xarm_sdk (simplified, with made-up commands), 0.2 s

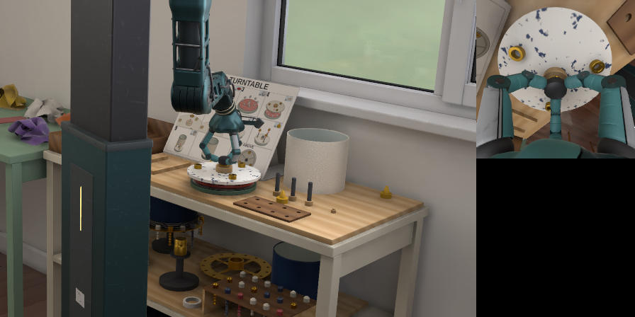R 376 252 865, 0 -1 -100, -92 -40 0, 32, tips 0 -24 137, 21 12 137, -21 12 137. Base. Camera -869 -1530 1449, 57 78 -25, 82 -57 6
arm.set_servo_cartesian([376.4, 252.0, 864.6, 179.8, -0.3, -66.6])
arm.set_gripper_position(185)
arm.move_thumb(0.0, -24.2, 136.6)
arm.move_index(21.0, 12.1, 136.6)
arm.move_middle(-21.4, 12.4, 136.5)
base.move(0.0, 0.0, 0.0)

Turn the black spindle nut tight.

arm.set_servo_cartesian([376.9, 252.4, 864.2, 179.8, -0.2, -91.7])
arm.set_gripper_position(87)
arm.move_thumb(0.0, -14.0, 130.5)
arm.move_index(7.8, 4.0, 126.9)
arm.move_middle(-7.3, 4.3, 126.9)
